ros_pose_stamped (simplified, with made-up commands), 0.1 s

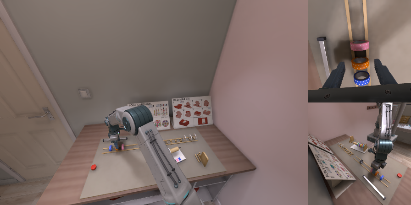R 578 312 78, 0 0 -100, -100 3 0, 59. Base. Camera 12 134 739, 85 -16 -50, -18 -98 0
pose: {position: {x: 0.5777, y: 0.3121, z: 0.0778}, orientation: {x: 0.698, y: -0.716, z: 0.000, w: 0.000}}
gripper: {position: 0.0594}
base: {forward: 0.0000, left: 0.0000, turn_left: 0.000}

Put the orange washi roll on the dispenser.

pose: {position: {x: 0.5785, y: 0.3161, z: 0.0666}, orientation: {x: 0.698, y: -0.716, z: 0.000, w: -0.001}}
base: {forward: 0.0001, left: 0.0000, turn_left: 0.000}
